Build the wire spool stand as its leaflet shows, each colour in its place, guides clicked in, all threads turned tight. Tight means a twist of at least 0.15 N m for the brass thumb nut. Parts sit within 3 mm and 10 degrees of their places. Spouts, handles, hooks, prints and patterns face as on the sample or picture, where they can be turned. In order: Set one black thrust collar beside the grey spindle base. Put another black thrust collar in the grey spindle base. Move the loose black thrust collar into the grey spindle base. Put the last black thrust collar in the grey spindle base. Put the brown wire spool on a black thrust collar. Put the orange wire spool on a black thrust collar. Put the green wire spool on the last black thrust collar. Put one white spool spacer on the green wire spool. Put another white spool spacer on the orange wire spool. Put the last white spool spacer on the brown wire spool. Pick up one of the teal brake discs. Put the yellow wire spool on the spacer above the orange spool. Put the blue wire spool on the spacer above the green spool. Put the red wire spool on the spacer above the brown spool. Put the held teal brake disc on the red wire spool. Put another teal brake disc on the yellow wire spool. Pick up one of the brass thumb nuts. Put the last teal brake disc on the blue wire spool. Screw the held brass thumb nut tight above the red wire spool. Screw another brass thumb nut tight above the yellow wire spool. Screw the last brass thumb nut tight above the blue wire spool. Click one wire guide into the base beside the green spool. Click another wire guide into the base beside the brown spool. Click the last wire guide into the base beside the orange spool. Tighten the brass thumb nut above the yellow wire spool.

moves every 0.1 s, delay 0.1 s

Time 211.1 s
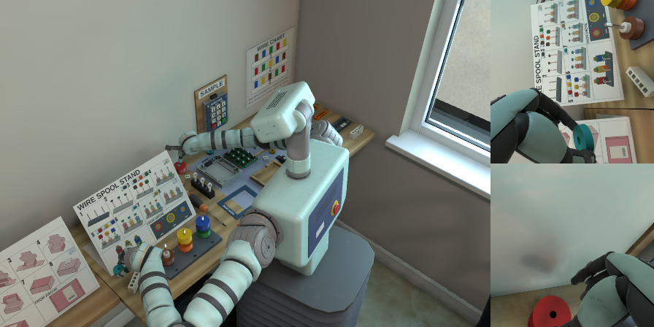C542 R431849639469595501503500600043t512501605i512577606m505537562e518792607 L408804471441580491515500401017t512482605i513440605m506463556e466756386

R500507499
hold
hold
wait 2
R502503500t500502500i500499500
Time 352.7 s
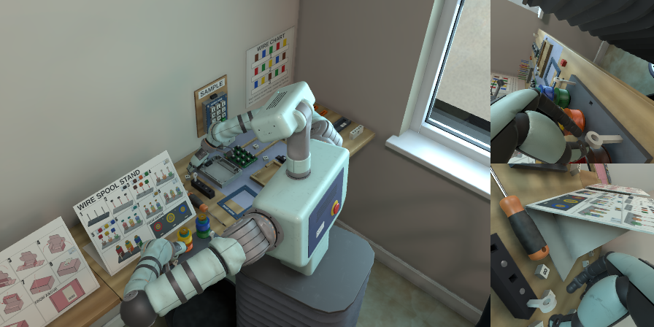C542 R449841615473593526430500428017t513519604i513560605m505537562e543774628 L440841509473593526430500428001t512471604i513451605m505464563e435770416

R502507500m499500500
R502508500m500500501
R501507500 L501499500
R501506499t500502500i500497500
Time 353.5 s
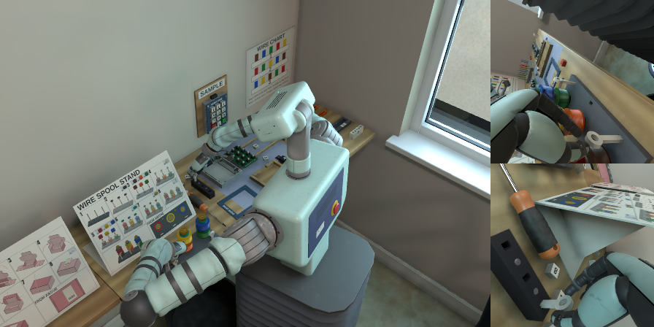C542 R449846615473593526430500428010t513523604i513555606m505537563e543777627 L440841509473593526430500428001t512471604i513451605m505464563e435770416

Rt500499500
Rt500503499i500496499m500500499
Rt501508498i501493498m500500497
Rt501512497i501491497
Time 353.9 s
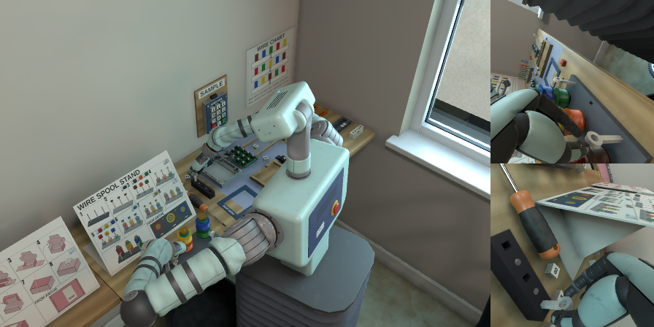C542 R449846615473593526430500428009t513523604i513552605m505537562e543777627 L440841509473593526430500428001t512471604i513451605m505464563e435770416

R501497500m500500497 L500498499
R501493500t501512497i502489497m500500497 L498495497
R501487499 L495490494
R501477499m500500497 L488482489
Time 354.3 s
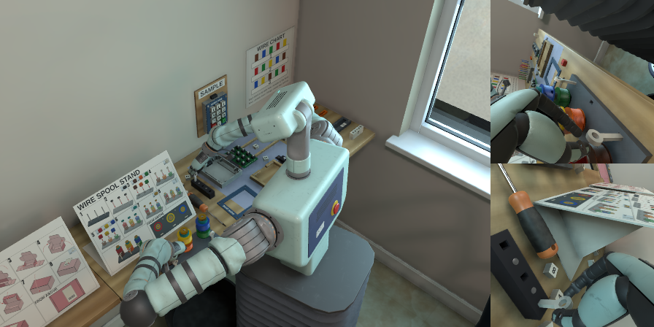C542 R449844615473593526430500428008t513524604i513552606m506537558e543776627 L439839508473593526430500428001t512471604i513451605m505464563e436768415

R501471498e501481505 L482475484
R501474492 L477470479
R502480484m500500498 L475467477
R502485471 L477468479
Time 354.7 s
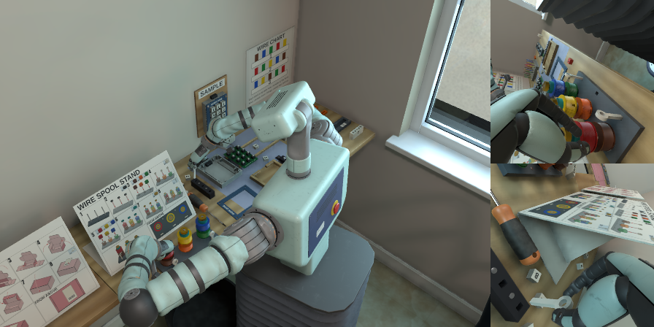C542 R449833612473593526430500428008t513524604i513552606m506537556e544769629 L429827499473593526430500428001t512471604i513451605m505464563e439757408

R503487460 L480473482
R504488454m500501498 L485481487
R504487451 L492488492
R504487450 L497493496
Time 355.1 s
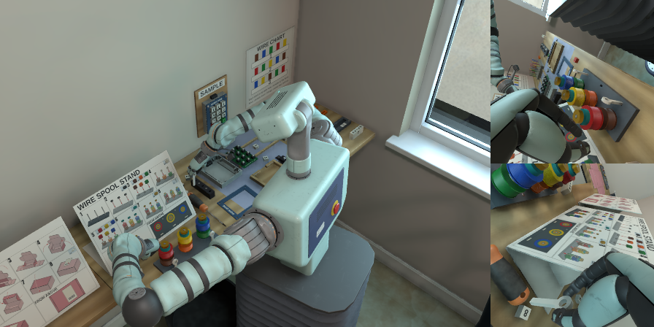C542 R450828592473593527430500428008t513524604i513552606m506538553e541768629 L422818493473593526430500428001t512471604i513451605m505464563e442751404

R504488450
R504488450
R504487450 L501499500
R504487450
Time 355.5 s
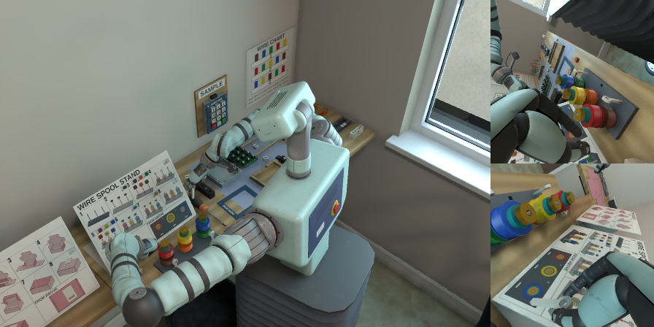C542 R452823570473593526430500428008t513524604i513552606m506538553e532772625 L422818493473593526430500428001t512471604i513451605m505464563e442750404

R504487451
R504487451
R504487450
R505488450
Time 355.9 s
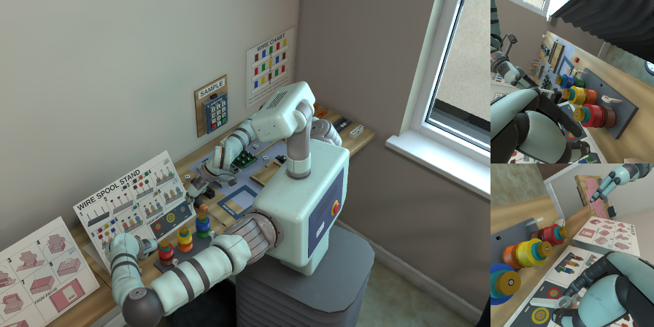C542 R453818548473593526430500428008t513524604i513552606m506538553e518775616 L422818493473593526430500428001t512471604i513451605m505464563e442750404

R505488452
R504490456
R504495461
R503507473
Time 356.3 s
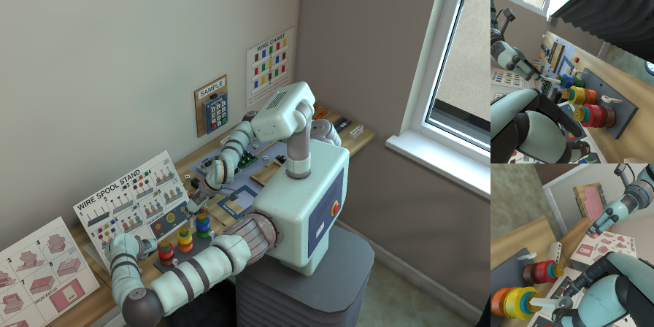C542 R454814528473593526430500428008t513524604i513552606m506538553e504777604 L422818493473593526430500428001t512471604i513451605m505464563e442750404

R503521484
R502534493
R502543499
R502543501
